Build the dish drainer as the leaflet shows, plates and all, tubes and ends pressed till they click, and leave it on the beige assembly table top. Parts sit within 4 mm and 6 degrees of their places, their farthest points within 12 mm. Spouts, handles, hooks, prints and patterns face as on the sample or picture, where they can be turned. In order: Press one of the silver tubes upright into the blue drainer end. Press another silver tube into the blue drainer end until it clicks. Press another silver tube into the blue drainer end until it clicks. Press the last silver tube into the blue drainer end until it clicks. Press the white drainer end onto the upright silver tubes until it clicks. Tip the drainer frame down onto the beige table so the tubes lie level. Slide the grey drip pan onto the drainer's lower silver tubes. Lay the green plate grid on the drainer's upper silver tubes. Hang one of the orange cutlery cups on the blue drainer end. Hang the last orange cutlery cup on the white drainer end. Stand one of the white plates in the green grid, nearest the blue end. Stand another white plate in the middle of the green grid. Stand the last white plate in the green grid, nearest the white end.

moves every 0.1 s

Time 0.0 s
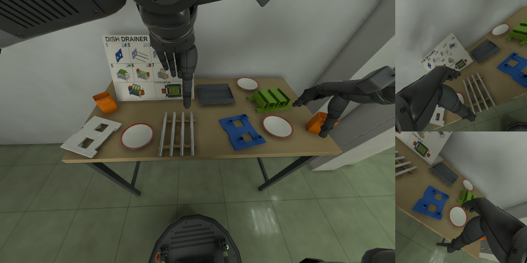C552 R581566316500600500489500599096t515488623i521606624m504606625r487607622l472604602e637544240 L494545319500600500511500401096t515512623i521394624m504394625r487393622l472396602e419515288 E494542

R499499499 L499499499
L499500499
R499499499e500495497
Re500491496 L499500499e500497499
R499499499e501488494 Le499494498
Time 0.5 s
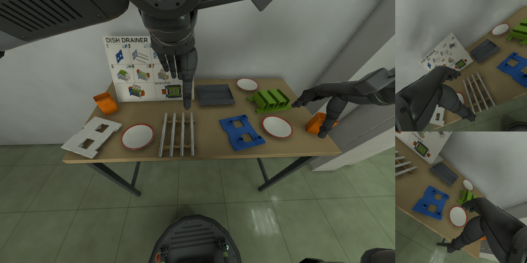C552 R580568316500600500489500599096t515488623i521606624m504606625r487607622l472604602e636544239 L494547319500600500511500401096t515512623i521394624m504394625r487393622l472396602e419515288 E494542

Re501485494 L499500499e499493497
Re501482493 Le499491497
R499501499e501481493 Le499491497
Re501480494 Le499489496
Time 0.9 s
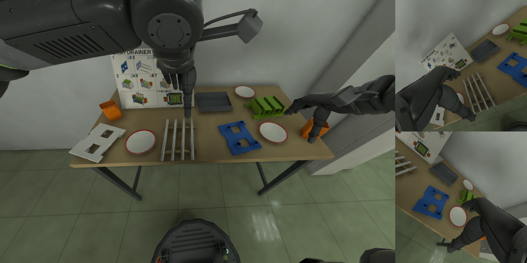C549 R580576321500600500489500599096t515488623i521606624m504606625r487607622l472604602e636545242 L493555324500600500511500401096t515512623i521394624m504394625r487393622l472396602e418520292 E494542

Re501479494 Le499488496
Re501478495 Le499487496
Re501478495 Le499487496
Re501479496 Le499487496
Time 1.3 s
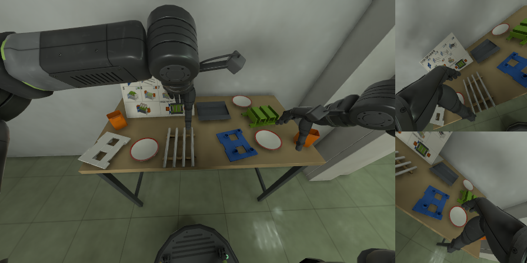C547 R579586326500600500489500599096t515488623i521606624m504606625r487607622l472604602e636548245 L492565329500600500511500401096t515512623i521394624m504394625r487393622l472396602e416525296 E494542

Re500481497 Le499488497
Re500482498 Le500488497
Re500484499 L499499499e500490498
Re500485499 Le500490498
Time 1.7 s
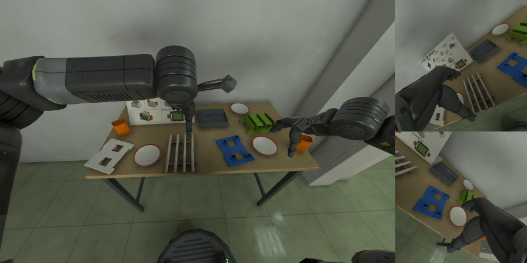C545 R579595330500600500489500599096t515488623i521606624m504606625r487607622l472604602e636550249 L492574333500600500511500401096t515512623i521394624m504394625r487393622l472396602e416529298 E494542

R499498499e500486499 Le500489499
R499498499e500486499 Le500489498
R499497500e500487500 Le501491499
Re500490500 L499499499e501494499
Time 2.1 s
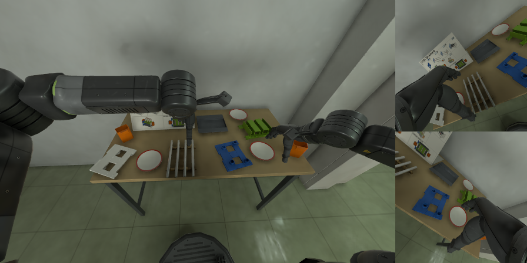C544 R578603333500600500489500599096t515488623i521606624m504606625r487607622l472604602e635553252 L492582336500600500511500401096t515512623i521394624m504394625r487393622l472396602e415533301 E494542

Le501496500
R499498499 L499498500
hold
L499498499
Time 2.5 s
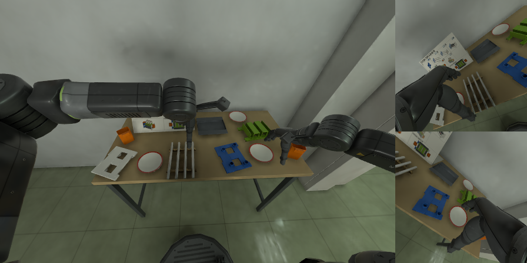C543 R578606334500600500489500599096t515488623i521606624m504606625r487607622l472604602e635553252 L491585337500600500511500401096t515512623i521394624m504394625r487393622l472396602e415535301 E494542

hold
R499498500
hold
hold
E507511
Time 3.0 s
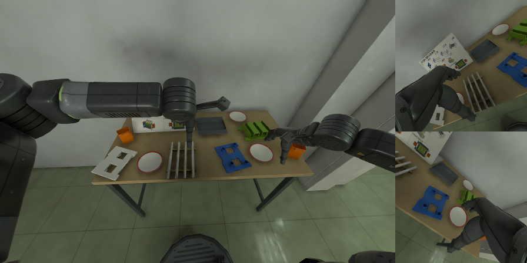C543 R578606334500600500489500599096t515488623i521606624m504606625r487607622l472604602e635553252 L491585337500600500511500401096t515512623i521394624m504394625r487393622l472396602e415535301 E494542

E519528
E528542
E526539
hold
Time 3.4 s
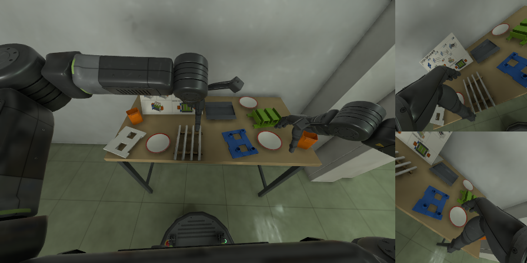C551 R587603329500600500498500600096t515488623i521606624m504606625r487607622l472604602e637551242 L501582339500600500503500400096t515512623i521394624m504394625r487393622l472396602e422532310 E498550

hold
hold
hold
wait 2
R499497499
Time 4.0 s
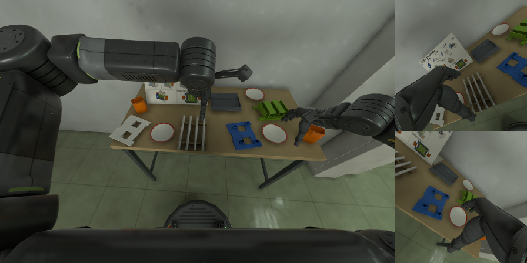C553 R590602327500600500500500600096t515488623i521606624m504606625r487607622l472604602e637550239 L504581339500600500500500400096t515512623i521394624m504394625r487393622l472396602e424532312 E500552

R499490499
R499481499
R499468500
R499456500
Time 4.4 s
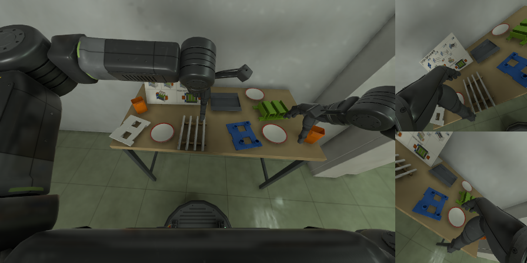C553 R590595327500600500500500600096t515488623i521606624m504606625r487607622l472604602e637550239 L504581339500600500500500400096t515512623i521394624m504394625r487393622l472396602e424532312 E500552

R498451499
R498453499
R499463500e500507513
R499474500
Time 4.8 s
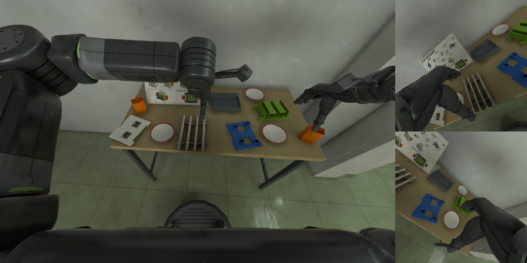C553 R590578327500600500500500600096t515488623i521606624m504606625r487607622l472604602e637552243 L504581339500600500500500400096t515512623i521394624m504394625r487393622l472396602e424532313 E500552

R499486499
hold
hold
hold
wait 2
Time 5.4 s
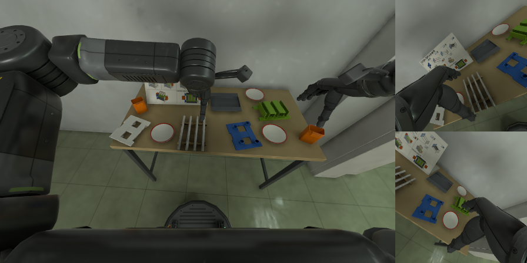C553 R590575327500600500500500600096t515488623i521606624m504606625r487607622l472604602e636553245 L504582339500600500500500400096t515512623i521394624m504394625r487393622l472396602e424532313 E500552

R498498500
hold
R498498500
hold
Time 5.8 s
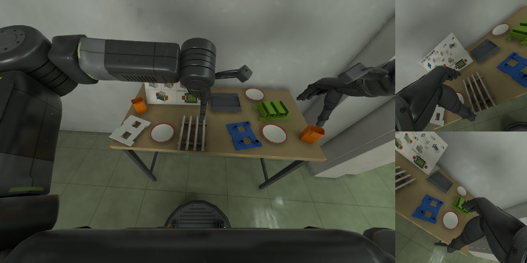C553 R589574327500600500500500600096t515488623i521606624m504606625r487607622l472604602e636554246 L504582339500600500500500400096t515512623i521394624m504394625r487393622l472396602e424532313 E500552

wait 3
R497499499500500501500
R493500499500500504500
R489500500499501508500
R485500500498501512500
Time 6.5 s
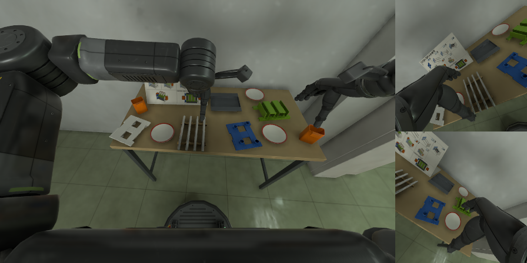C553 R587575327494600499501501600096t515488623i521606624m504606625r487607622l472604602e636554245 L504582339500600500500500400096t515512623i521394624m504394625r487393622l472396602e424532313 E500552

R481500501497502515500
R477500501497502518500
R474498501496503522500
R472495501495505525500
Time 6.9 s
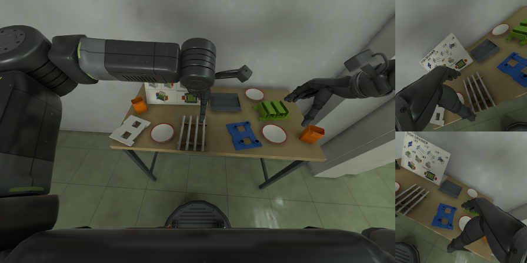C553 R578575327470595495503506600096t515488623i521606624m504606625r487607622l472604602e636554246 L504582339500600500500500400096t515512623i521394624m504394625r487393622l472396602e424532312 E500552

R470491501493507529500
R469487502492508532500
R470482505490510536500
R473477507488512538500
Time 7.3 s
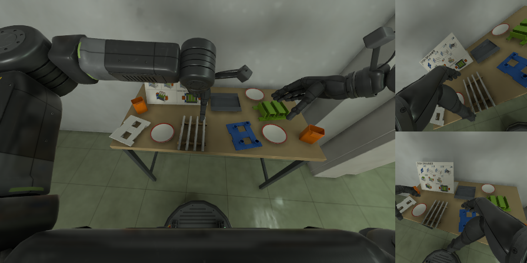C553 R564569328431572492508520598096t515488623i521606624m504606625r487607622l472604602e636555245 L504582339500600500500500400096t515512623i521394624m504394625r487393622l472396602e424532313 E500552

R477472511486514541500
R484467515484515543500e501497498
R492464520481517546500
R503462526479520548500
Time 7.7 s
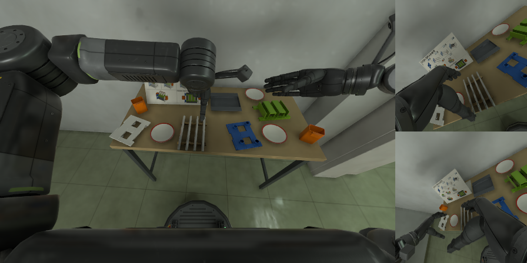C553 R556554335402518500508547588096t515488623i521606624m504606625r487607622l472604602e636555245 L504582339500600500500500400096t515512623i521394624m504394625r487393622l472396602e424532312 E500552

R514465531476521550500
R525468535475522551500
R534474535473522552500
R538482532472521552500
